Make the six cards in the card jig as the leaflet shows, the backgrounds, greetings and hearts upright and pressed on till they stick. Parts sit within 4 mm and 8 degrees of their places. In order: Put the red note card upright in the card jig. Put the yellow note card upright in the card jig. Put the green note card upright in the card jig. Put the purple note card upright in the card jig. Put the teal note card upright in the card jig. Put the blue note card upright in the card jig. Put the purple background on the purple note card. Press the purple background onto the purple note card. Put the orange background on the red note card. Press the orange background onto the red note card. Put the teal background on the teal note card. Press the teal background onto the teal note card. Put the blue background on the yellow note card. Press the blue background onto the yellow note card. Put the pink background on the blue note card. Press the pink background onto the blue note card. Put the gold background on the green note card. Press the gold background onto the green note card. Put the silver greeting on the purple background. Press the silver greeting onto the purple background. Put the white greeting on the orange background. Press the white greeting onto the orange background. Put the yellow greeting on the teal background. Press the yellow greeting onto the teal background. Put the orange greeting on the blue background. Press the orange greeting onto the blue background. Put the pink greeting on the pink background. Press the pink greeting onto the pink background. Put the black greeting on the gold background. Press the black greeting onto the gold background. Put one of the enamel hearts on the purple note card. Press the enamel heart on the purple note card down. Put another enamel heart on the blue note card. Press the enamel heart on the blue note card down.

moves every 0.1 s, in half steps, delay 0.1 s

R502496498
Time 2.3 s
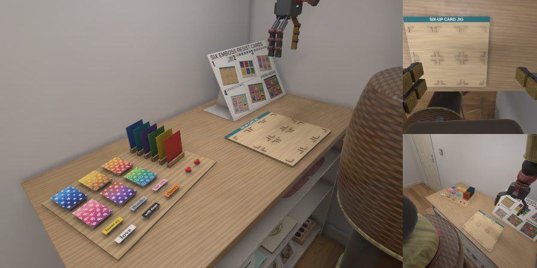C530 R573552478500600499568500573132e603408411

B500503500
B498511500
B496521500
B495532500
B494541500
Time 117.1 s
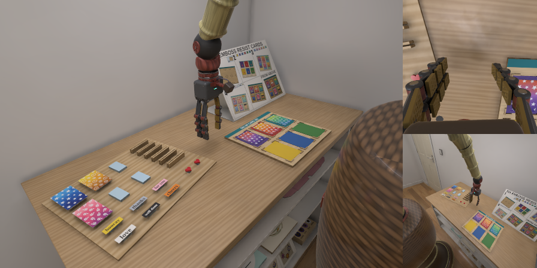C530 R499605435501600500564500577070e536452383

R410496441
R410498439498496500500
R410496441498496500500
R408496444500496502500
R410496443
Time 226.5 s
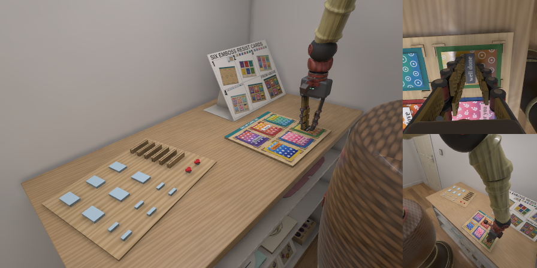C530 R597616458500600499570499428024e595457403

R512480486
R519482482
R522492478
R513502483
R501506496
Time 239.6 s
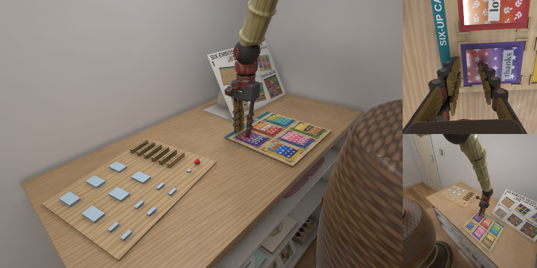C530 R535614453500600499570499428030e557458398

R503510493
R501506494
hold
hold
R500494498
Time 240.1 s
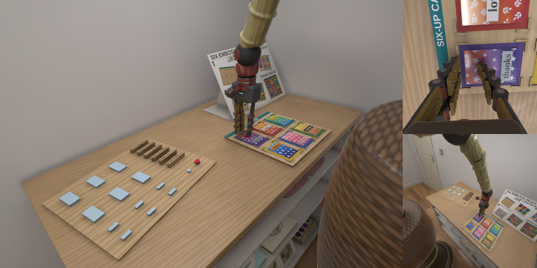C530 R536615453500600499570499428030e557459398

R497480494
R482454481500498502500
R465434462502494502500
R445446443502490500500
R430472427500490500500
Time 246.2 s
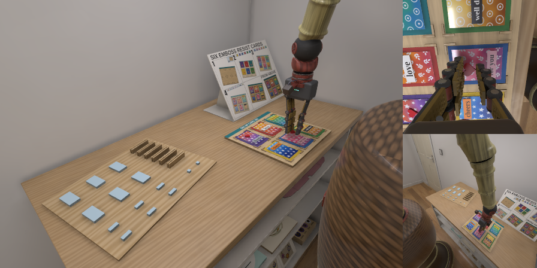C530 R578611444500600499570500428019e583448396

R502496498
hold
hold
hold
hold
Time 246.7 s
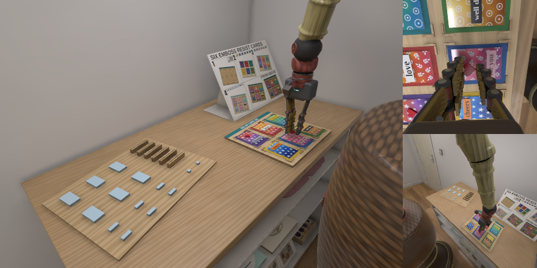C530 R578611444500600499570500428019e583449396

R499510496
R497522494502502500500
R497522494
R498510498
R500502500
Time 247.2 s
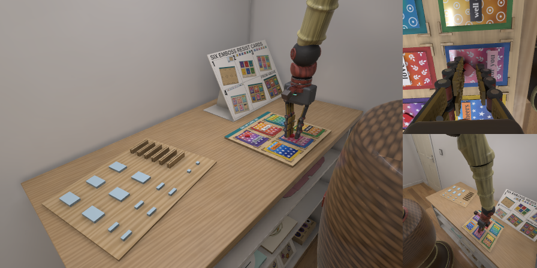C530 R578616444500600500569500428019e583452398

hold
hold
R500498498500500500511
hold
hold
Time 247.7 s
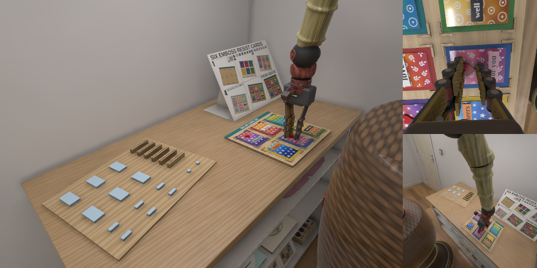C530 R578616444500600499569500428019e583452398

hold
hold
hold
hold
hold
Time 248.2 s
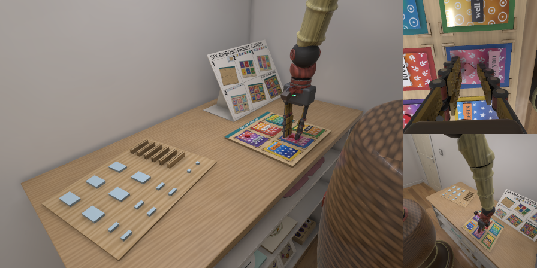C530 R578616444500600500569500428029e583452398

R496488503
R490476510500498500500
R481480520
R479494520
R488504510
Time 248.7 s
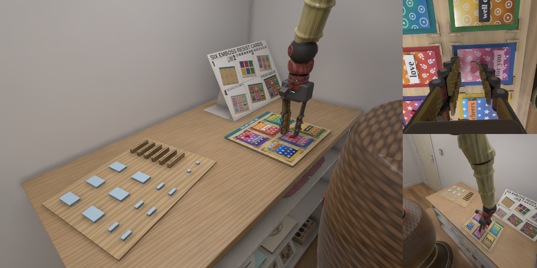C530 R575613447500600500570500429030e581451398

R498506500
R503508495
R503510493
hold
hold
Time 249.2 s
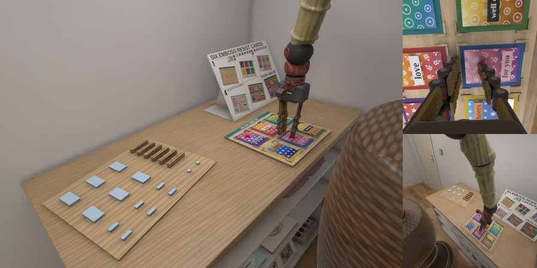C530 R574615448500600500570500428030e580453399

hold
hold
R500496498
R500486498
R500486498
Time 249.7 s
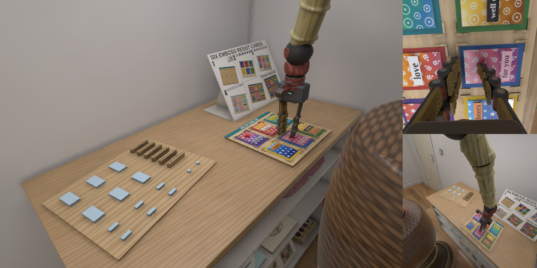C530 R574615448500600499570499428030e580452399

hold
hold
R500494498
hold
hold
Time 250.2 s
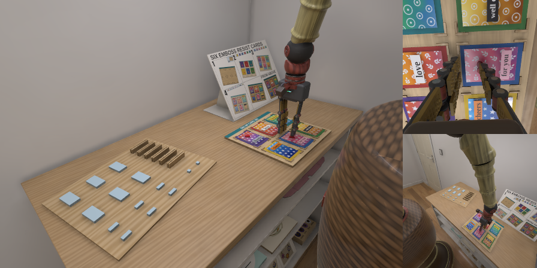C530 R574613448500600500570500428030e580452398

hold
R497496496
hold
hold
hold
R502462498500500500540
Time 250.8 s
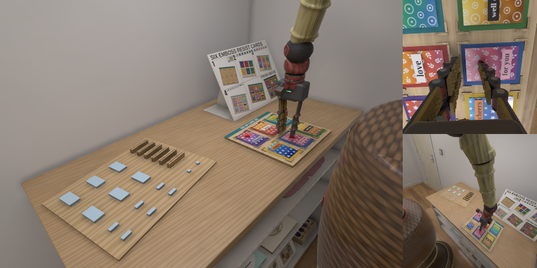C530 R574613448500600500570500428030e580451398

R499426496500500500540
R493402495500500500540
R485400486500500500540
R472400483500500500540
R460404479498500500540
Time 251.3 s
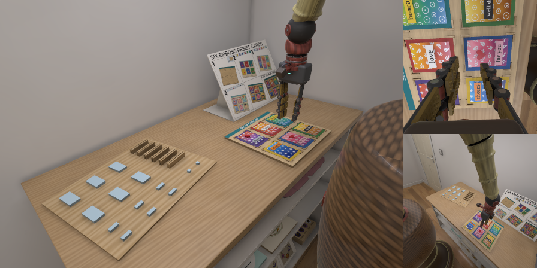C530 R572593447500600501570501429040e580434387

R449412475498500500540
R442420470498500500540
R446434469498500500540
R457446475498500500540
R477468484498500500540
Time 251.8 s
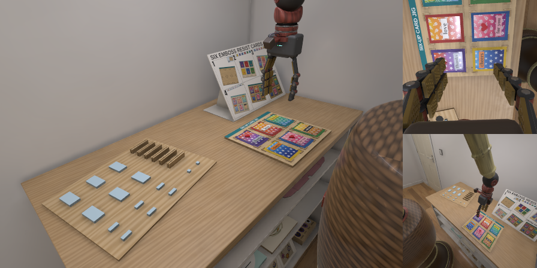C530 R558573440500600500570500429084e574421375

R493486495500500502540
R502498498498500502535
hold
R500498498500500500500
R499496496
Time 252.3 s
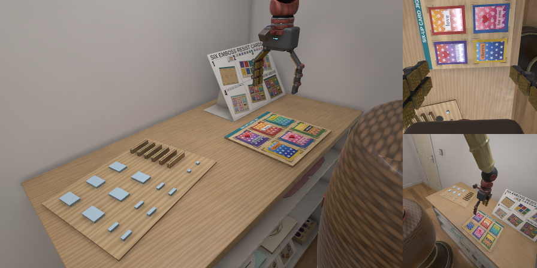C530 R556570439499600499570500429128e574421374

hold
hold
hold
hold
R501498496
hold
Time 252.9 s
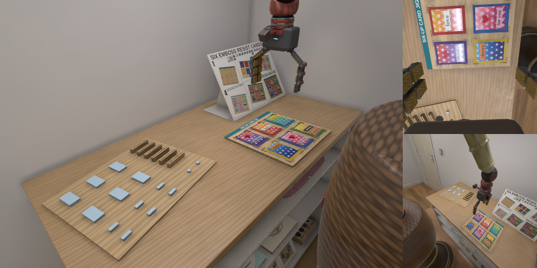C530 R556570439499600500570500429132e574420374

hold
hold
hold
hold
hold
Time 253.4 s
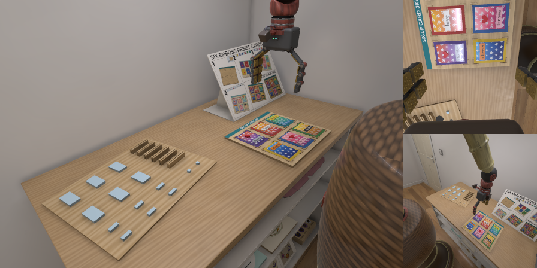C530 R556570439499600500570500429132e574420374

hold
hold
hold
hold
hold
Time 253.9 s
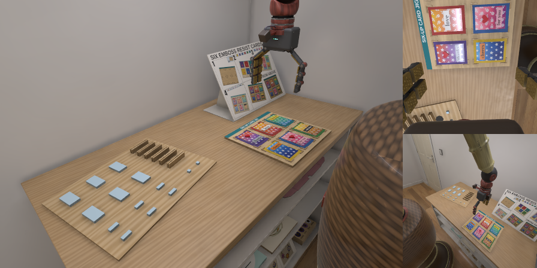C530 R556570439499600500570500429132e574420374

done
